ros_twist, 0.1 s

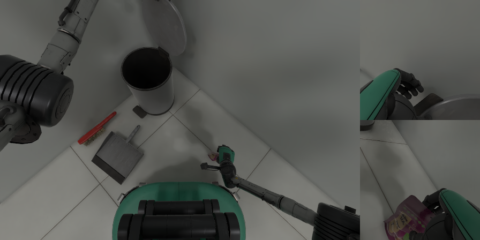R 355 -218 124, -1 -2 -100, 96 -27 0, 31, tips 15 24 125, 21 70 126, 4 70 125, -12 71 122, -27 73 109. L 866 49 613, 40 -21 -89, -66 61 -44, 45, tips 15 -17 124, 21 -77 125, 4 -77 125, -12 -77 122, -27 -80 109. Camera 286 -1 960, 31 -1 -95, -1 -100 1

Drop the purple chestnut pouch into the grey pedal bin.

right_twist: {linear: {x: 0.000, y: 0.000, z: 0.000}, angular: {x: 0.00, y: 0.00, z: 0.00}}
right_gripper: {position: 0.001}
right_thumb: {thumb_x: 0.010, thumb_y: 0.039, thumb_z: -0.019}
right_index: {index_x: 0.000, index_y: -0.070, index_z: -0.040}
right_middle: {middle_x: 0.010, middle_y: -0.050, middle_z: -0.050}
right_ring: {ring_x: 0.000, ring_y: -0.070, ring_z: -0.050}
right_little: {little_x: 0.010, little_y: -0.040, little_z: -0.010}
left_twist: {linear: {x: 0.000, y: 0.000, z: 0.000}, angular: {x: 0.00, y: 0.00, z: 0.00}}
left_gripper: {position: 0.045}
left_thumb: {thumb_x: 0.000, thumb_y: 0.000, thumb_z: 0.000}
left_index: {index_x: 0.000, index_y: 0.000, index_z: 0.000}
left_middle: {middle_x: 0.000, middle_y: 0.000, middle_z: 0.000}
left_ring: {ring_x: 0.000, ring_y: 0.000, ring_z: 0.000}
left_little: {little_x: 0.000, little_y: 0.000, little_z: 0.000}
